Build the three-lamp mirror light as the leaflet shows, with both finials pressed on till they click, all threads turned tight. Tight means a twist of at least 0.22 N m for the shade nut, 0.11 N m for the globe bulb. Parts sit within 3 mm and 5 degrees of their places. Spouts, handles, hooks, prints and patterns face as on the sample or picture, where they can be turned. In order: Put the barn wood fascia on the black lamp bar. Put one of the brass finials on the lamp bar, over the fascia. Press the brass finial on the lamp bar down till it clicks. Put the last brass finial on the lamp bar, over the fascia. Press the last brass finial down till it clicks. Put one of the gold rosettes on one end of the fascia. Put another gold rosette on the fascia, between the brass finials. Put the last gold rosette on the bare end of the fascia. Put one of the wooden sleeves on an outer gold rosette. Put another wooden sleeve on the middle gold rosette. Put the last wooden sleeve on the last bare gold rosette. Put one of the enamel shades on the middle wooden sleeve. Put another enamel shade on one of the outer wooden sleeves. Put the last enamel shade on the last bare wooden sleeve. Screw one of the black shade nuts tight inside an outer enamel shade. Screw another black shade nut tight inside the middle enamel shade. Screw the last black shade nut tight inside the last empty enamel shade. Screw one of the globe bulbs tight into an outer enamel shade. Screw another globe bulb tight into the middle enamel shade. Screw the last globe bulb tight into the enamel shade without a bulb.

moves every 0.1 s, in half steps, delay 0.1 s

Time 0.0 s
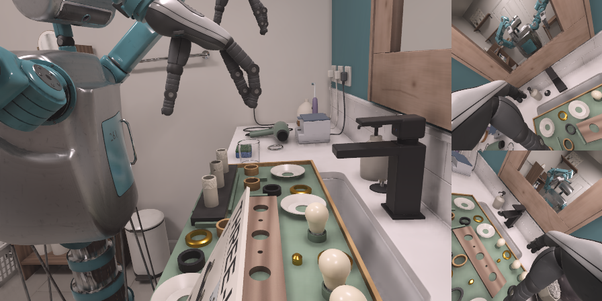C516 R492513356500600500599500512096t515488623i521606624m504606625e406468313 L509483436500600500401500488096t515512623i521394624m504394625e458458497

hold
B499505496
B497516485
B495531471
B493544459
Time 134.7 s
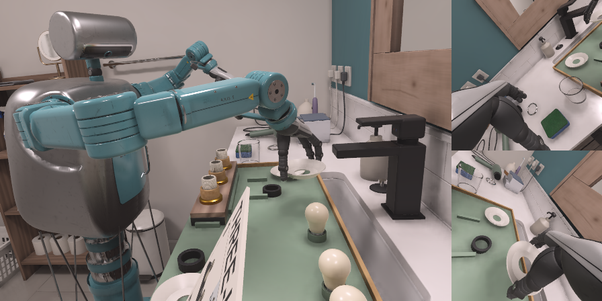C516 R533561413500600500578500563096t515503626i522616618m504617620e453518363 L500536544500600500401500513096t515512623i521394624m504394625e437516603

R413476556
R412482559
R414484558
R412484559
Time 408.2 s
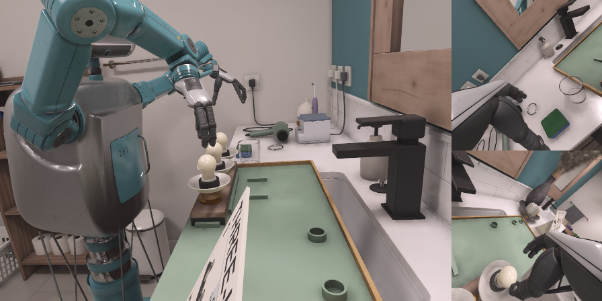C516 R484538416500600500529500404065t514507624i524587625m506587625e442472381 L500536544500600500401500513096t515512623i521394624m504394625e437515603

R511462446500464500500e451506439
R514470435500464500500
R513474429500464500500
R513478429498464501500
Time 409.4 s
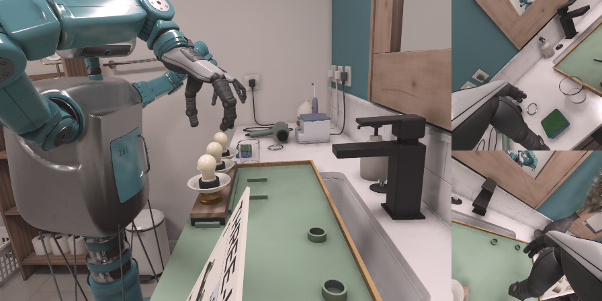C516 R489525387500600500576500435066t515506624i524588625m506588625e419487350 L500536544500600500401500513096t515512623i521394624m504394625e437515603

hold
hold
hold
hold
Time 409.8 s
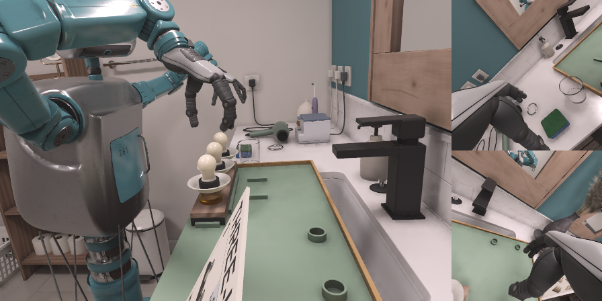C516 R489525387500600500576500435066t515506624i524588625m506588625e420487351 L500536544500600500401500513096t515512623i521394624m504394625e437515603

hold
hold
hold
hold
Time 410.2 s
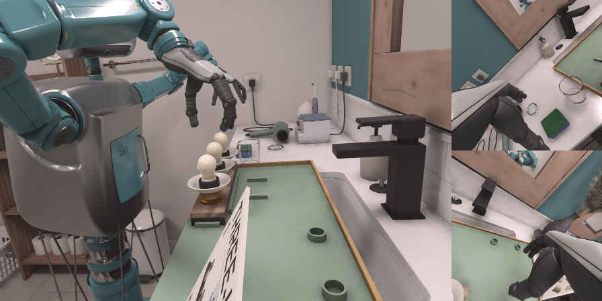C516 R489525387500600500576500435066t515506624i524588625m506588625e420487351 L500536544500600500401500513096t515512623i521394624m504394625e437515603

done
